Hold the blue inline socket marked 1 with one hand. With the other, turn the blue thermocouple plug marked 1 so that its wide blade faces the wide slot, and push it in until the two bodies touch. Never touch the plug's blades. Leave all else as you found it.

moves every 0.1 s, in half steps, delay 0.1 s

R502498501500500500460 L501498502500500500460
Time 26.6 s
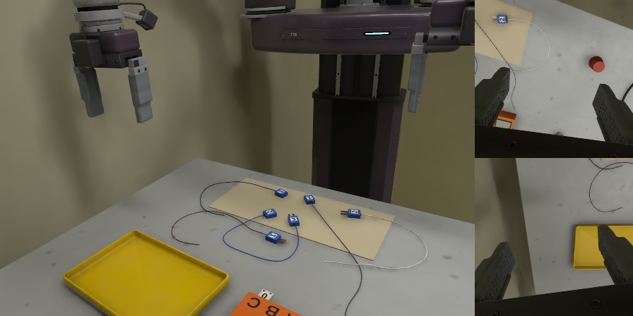C524 R450546396500600501589500455094e482442437 L567540362500600500589500455094e584427400

R525508492494486500460 L484512517496494501460
R558524478487464498469 L460532539492486502472
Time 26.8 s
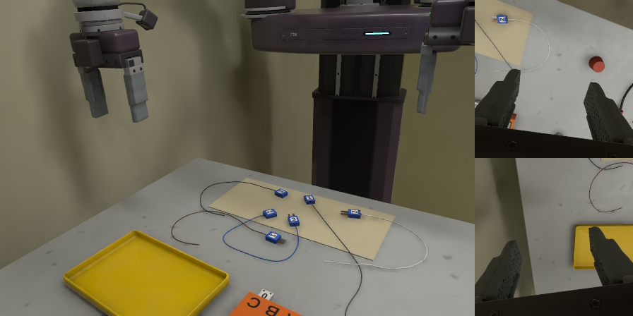C524 R452547395500600499591499458054e482442437 L566541364500600499590500456054e583427400

R581536469480450496500 L443544555489480503500
R588538465477446494500 L438548558487478504500
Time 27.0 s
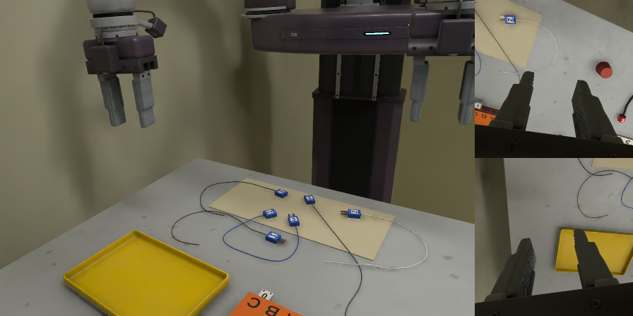C524 R460551392503600493597496475045e485442436 L560546369500600495593499463045e578428401

R590540464477444494500 L436550559487478504500
R590542466477444494500 L437552561489478503500
